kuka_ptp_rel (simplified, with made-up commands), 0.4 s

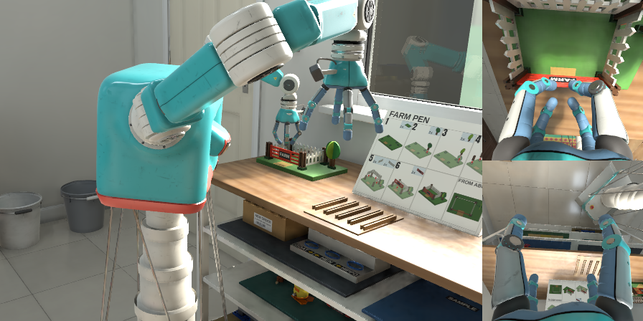R joints 114 78 -80 109 120 -99 -33, 399 -272 337, 0 0 -100, 0 100 0, 126, tips 0 -73 123, 72 0 123, 0 72 123, -72 0 123. L joints 69 109 -86 104 -77 67 7, 345 579 105, -1 2 -100, 100 -1 -1, 29, tips 0 21 123, 21 0 123, 0 -21 123, -20 0 123. Torso joints 351. Base. Camera 239 -1216 524, -3 96 -27, 100 4 2

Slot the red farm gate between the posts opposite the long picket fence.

L: PTP_REL {A1 4.75, A2 1.79, A3 6.92, A4 -5.07, A5 4.25, A6 12.38, A7 14.73}
L: GRIP(69.9)
L: SET_thumb({thumb_x 0.0, thumb_y 13.3, thumb_z -0.5})
L: SET_index({index_x 13.2, index_y 0.0, index_z -0.6})
L: SET_middle({middle_x 0.0, middle_y -13.2, middle_z 0.0})
L: SET_ring({ring_x -12.7, ring_y 0.0, ring_z 0.0})
